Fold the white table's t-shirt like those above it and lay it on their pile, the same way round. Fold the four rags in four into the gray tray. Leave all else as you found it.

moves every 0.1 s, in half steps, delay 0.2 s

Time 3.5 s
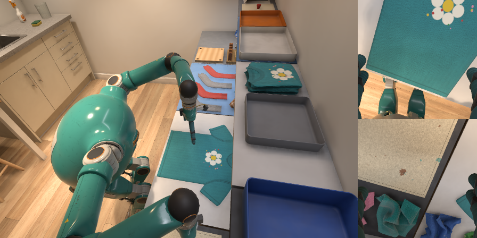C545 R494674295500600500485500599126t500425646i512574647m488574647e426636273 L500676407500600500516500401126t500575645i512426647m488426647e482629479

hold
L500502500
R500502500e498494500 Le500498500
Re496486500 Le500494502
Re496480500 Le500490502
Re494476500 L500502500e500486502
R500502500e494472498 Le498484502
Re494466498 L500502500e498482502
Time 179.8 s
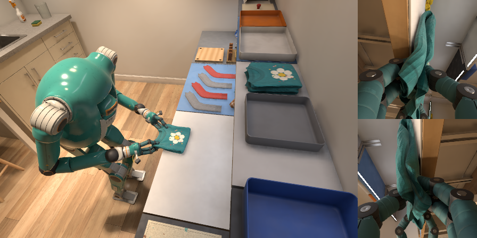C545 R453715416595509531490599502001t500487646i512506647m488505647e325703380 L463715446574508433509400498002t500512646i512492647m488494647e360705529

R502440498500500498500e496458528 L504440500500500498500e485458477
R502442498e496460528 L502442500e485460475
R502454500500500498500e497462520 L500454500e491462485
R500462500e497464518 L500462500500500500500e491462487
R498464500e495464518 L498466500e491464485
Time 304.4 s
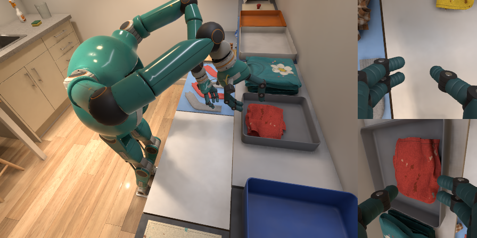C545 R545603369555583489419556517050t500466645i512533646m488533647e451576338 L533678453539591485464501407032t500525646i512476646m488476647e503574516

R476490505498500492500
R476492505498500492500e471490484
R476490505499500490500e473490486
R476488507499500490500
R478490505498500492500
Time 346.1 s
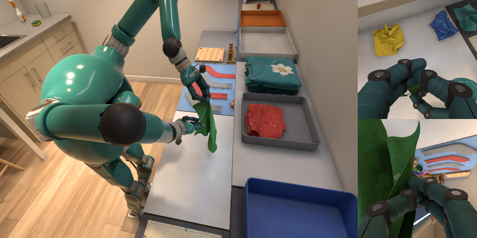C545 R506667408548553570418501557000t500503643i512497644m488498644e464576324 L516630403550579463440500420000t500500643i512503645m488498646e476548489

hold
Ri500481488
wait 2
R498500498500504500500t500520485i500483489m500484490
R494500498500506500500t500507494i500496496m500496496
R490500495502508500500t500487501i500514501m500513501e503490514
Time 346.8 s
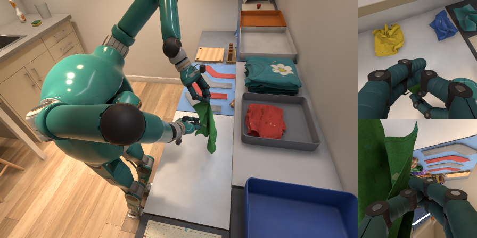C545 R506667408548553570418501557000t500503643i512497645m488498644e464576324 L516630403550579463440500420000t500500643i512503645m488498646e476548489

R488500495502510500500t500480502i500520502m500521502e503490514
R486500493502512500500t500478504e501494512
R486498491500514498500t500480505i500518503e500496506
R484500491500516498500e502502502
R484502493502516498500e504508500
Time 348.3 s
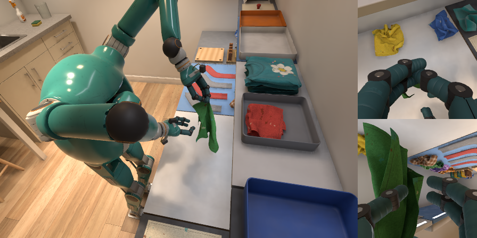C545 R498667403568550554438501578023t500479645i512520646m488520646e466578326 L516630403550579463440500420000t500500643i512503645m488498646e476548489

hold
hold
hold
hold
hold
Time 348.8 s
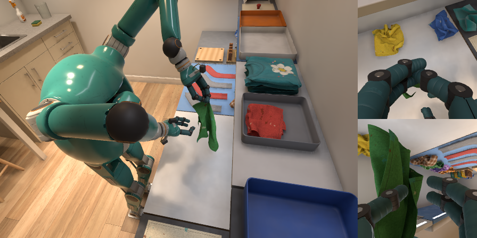C545 R498667403568550554438501578023t500479645i512520646m488520646e466578326 L516630403550579463440500420000t500500643i512503645m488498646e476548489

hold
hold
hold
hold
hold
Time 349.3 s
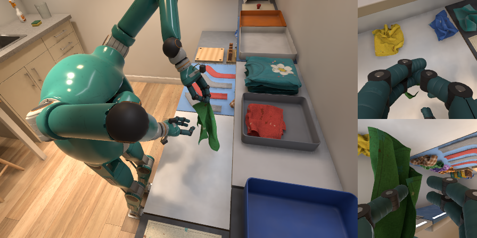C545 R498667403568550554438501578023t500479645i512520646m488520646e466578326 L516630403550579463440500420000t500500643i512503645m488498646e476548489

hold
hold
hold
hold
hold
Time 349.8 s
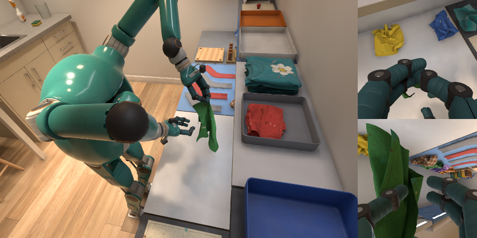C545 R498667403568550554438501578023t500479645i512520646m488520646e466578326 L516630403550579463440500420000t500500643i512503645m488498646e476548489

R504500500
R508500500
R512502501
R516502503
R520502505
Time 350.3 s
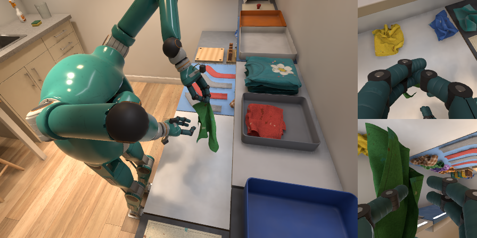C545 R499667403568550554438501578023t500479645i512520646m488520646e466578326 L516630403550579463440500420000t500500643i512503645m488498646e476548489

R520502507
R517502511
R515502513
R513502515500498500500
R511500515500496500500
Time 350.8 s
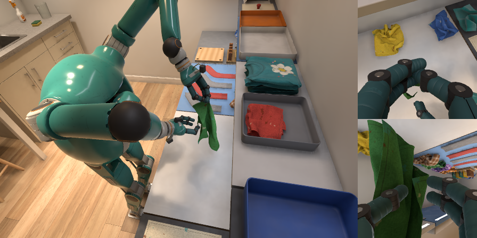C545 R504667405568550554438501578023t500479645i512520646m488520646e466578327 L516630403550579463440500420000t500500643i512503645m488498646e476548489

R509500517
R507500518500498500500e505496518
R505500514e503496516
R503500510500498500500e502498508
hold
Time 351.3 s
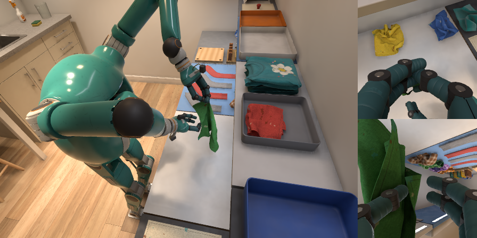C545 R507668409567550555436501577023t500479645i512520646m488520646e468579331 L516630403550579463440500420000t500500643i512503645m488498646e476548489

hold
hold
hold
hold
hold
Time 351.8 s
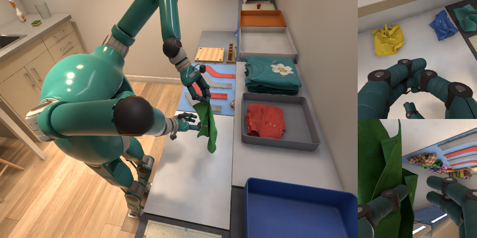C545 R507668410566550556435500576023t500479645i512520646m488520646e468579332 L516630403550579463440500420000t500500643i512503645m488498646e476548489

hold
hold
hold
hold
hold
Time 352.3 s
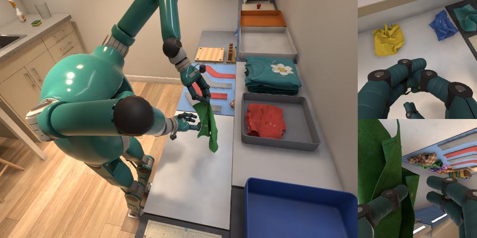C545 R507668410566550556435500576023t500479645i512520646m488520646e468579332 L516630403550579463440500420000t500500643i512503645m488498646e476548489

R496500494
R493500488
R487502479500498500500
R481504475
R480506469500498500500
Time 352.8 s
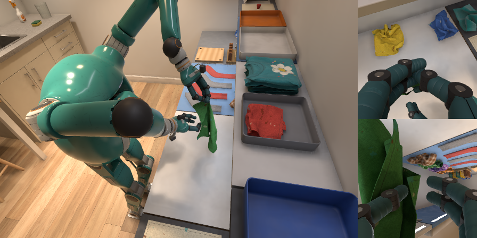C545 R506668408566550556435500576023t500479645i512520646m488520646e467579330 L516630403550579463440500420000t500500643i512503645m488498646e476548489

R482510465500496500500
R484512463
R488512463500496500500e479522445
R492514465500490500500e473526438
R494516466500486500500e468530434
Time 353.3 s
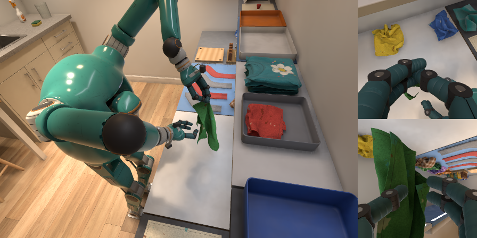C545 R501670400565550558433500574023t500479645i512520646m488520646e464581321 L516630403550579463440500420000t500500643i512503645m488498646e476548489

R498518466500484500500e464536434
R500524466500484500500
R502528466500484500500
R504528466500486500500
R506530468500486500500
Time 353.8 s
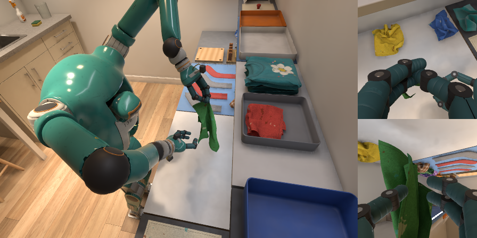C545 R500676390555550567423500564023t500479645i512520646m488520646e454592301 L516630403550579463440500420000t500500643i512503645m488498646e476548489

R507528474500488500500
R507522480500490500500
R505516486500494500500
R502508492
hold
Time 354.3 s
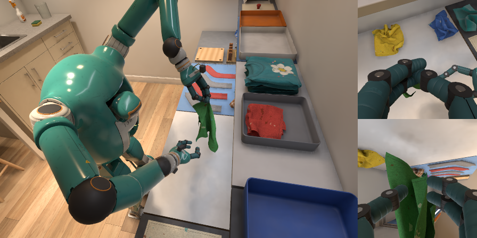C545 R501682384548550572417500556023t500479645i512520646m488520646e446603292 L516630403550579463440500420000t500500643i512503645m488498646e476548489

hold
hold
hold
hold
hold
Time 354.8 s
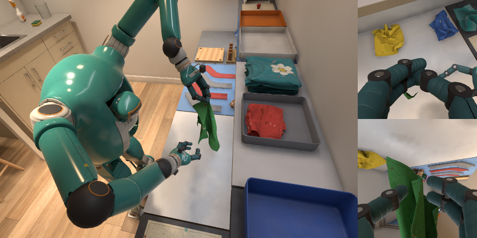C545 R501683383548550572417500556023t500479645i512520646m488520646e446603292 L516630403550579463440500420000t500500643i512503645m488498646e476548489

hold
hold
hold
hold
hold
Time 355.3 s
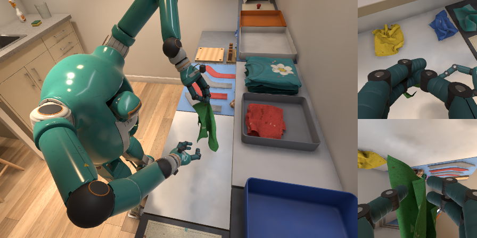C545 R501683383548550572417500556023t500479645i512520646m488520646e446603292 L516630403550579463440500420000t500500643i512503645m488498646e476548489

hold
hold
hold
hold
hold
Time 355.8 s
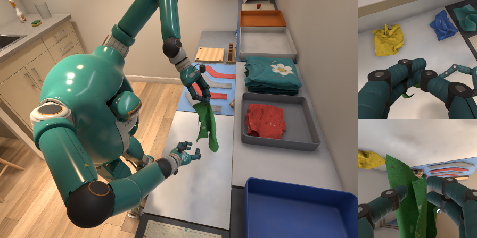C545 R501683383548550572417500556023t500479645i512520646m488520646e446603292 L516630403550579463440500420000t500500643i512503645m488498646e476548489

hold
hold
hold
hold
hold
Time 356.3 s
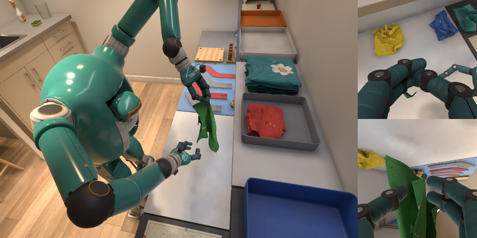C545 R501683383548550572417500556023t500479645i512520646m488520646e446603292 L516630403550579463440500420000t500500643i512503645m488498646e476548489

hold
hold
hold
R502500504
R504502508
R507502512
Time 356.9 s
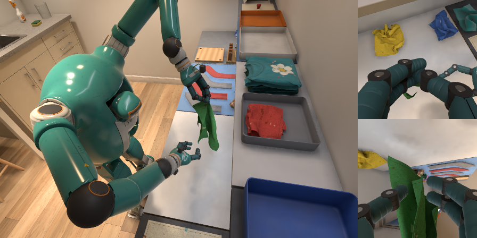C545 R501683383548550572417500556023t500479645i512520646m488520646e446603292 L516630403550579463440500420000t500500643i512503645m488498646e476548489

R509502517
R511504521
R513504525
R513504525
R511504525e526492528
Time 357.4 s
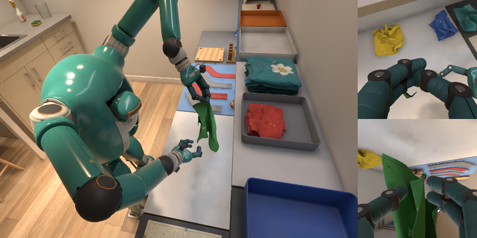C545 R504683388548550572417500556023t500479645i512520646m488520646e451603297 L516630403550579463440500420000t500500643i512503645m488498646e476548489

R513504525
R513502525
R511504523
R509502519
R507502514
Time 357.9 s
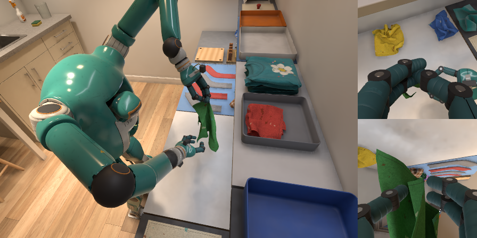C545 R507684395548550572417500556023t500479645i512520646m488520646e457603304 L516630403550579463440500420000t500500643i512503645m488498646e476548489

R505502510
hold
hold
hold
Rt500505500i500496500m500495500
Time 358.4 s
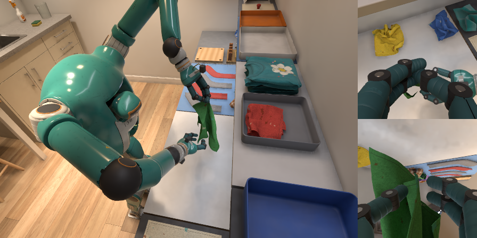C545 R508685398548550572417500556023t500479645i512520646m488520646e459603306 L516630403550579463440500420000t500500643i512503645m488498646e476548489

hold
Rt500505500
Rt500505500i500496500m500495500
Rt500505500i500496500m500495500
Rt500505500i500496500m500495500
Rt500505500i500496500m500495500
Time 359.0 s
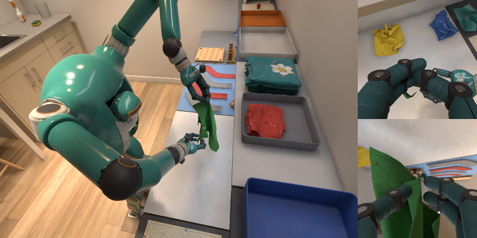C545 R508685398548550572417500556013t500485645i512516646m488514646e459603306 L516630403550579463440500420000t500500643i512503645m488498646e476548489

Rt500505500i500496500m500495500
Rt500505500i500496500m500495500
Rt500505500i500496500m500495500
Rt500505500i500496500m500495500
Rt500506499i500495500m500494499
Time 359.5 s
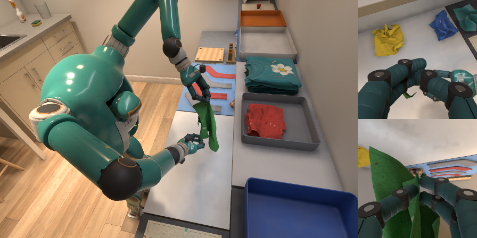C545 R508685398548550572417500556000t500493645i512510646m488507647e459603306 L516630403550579463440500420000t500500643i512503645m488498646e476548489

Rt500505499i500495500m500493499
Rt500502499i500494500m500496499
Ri500493499
Rt500509496i500494497m500492496
Rt500520490i500487493m500483492
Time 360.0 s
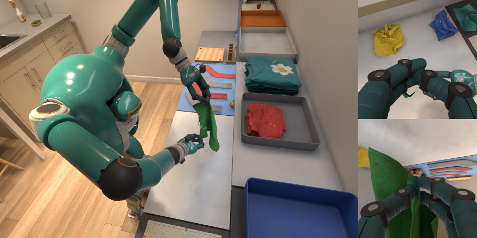C545 R508685398548550572417500556000t500493647i512507648m488506649e459603306 L516630403550579463440500420000t500500643i512503645m488498646e476548489

Rt500530481i500479487m500476486
Rt500532478i500476486m500474485
hold
hold
hold
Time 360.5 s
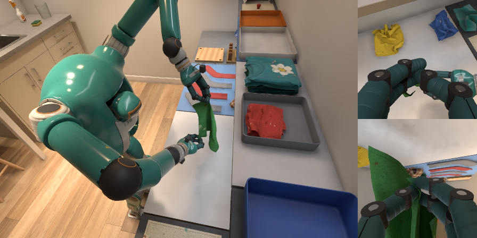C545 R508685398548550572417500556000t500495646i512505646m488502647e459603306 L516630403550579463440500420000t500500643i512503645m488498646e476548489

hold
hold
hold
hold
hold
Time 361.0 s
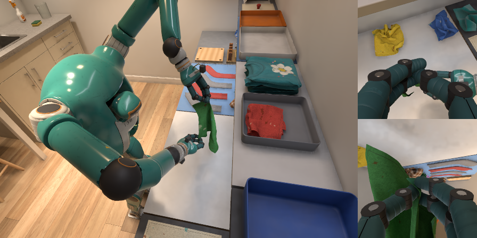C545 R508685398548550572417500556000t500496646i512505646m488502647e459603306 L516630403550579463440500420000t500500643i512503645m488498646e476548489

hold
hold
hold
Re489518487
Re479534475
